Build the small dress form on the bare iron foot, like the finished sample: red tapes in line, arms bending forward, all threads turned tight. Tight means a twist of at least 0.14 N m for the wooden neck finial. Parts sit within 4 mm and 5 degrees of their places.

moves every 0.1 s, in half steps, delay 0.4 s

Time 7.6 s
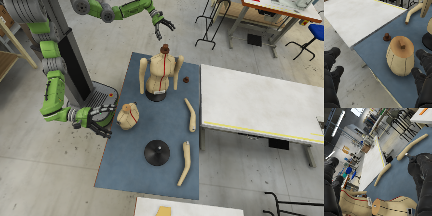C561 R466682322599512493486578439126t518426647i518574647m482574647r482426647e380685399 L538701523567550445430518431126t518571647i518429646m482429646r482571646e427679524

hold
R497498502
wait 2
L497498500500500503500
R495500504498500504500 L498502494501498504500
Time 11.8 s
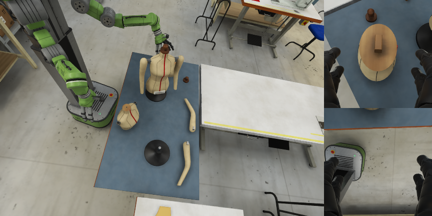C561 R433712354505600500489501401126t518426647i518574647m482574647r482426647e382674409 L540724492550577460437500422126t518571647i518429646m482429646r482571646e432680514

L508514494
L517530486t500497500i500503500m500503500r500497500
L521538481t500491500i500509500m500509500r500491500
L522538480t500488500i500512500m500512500r500488500
L520534484t500490500i500512500m500512500r500488500
L516528485t500493500i500512500m500512500r500488500
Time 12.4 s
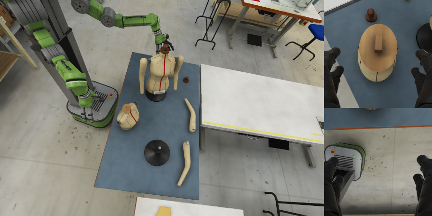C561 R432713354505600500489501401126t518426647i518574647m482574647r482426647e382674409 L541725492550577460437500422126t518571647i518429646m482429646r482571646e432680514

L511522488t500495500i500512500m500512500r500488500
L509514493t500496500i500505500m500501500r500495500
L503510495t500494500i500505500m500499500r500500501
Lt500497500i500501500m500503501r500497501
